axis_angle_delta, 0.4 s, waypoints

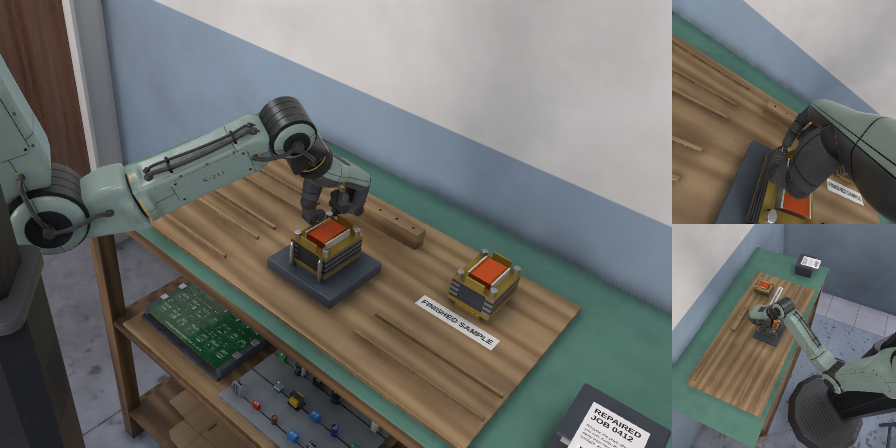R 250 -511 87, 0 0 -100, 53 -85 0, 5, tips 31 40 128, 25 74 130, 8 53 78, -14 51 70. Base. Camera -632 -324 744, 79 -18 -59, -16 -98 9

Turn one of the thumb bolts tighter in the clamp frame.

position: 0.1 0.0 0.1; rotation: -0.01 -0.01 1.00 2.3; gripper: 0.5; thumb: -0.7 -0.1 0.1; index: -0.1 0.0 0.0; middle: 0.0 0.0 1.1; ring: 0.0 -0.2 1.0
base: 0.0 0.0 0.0
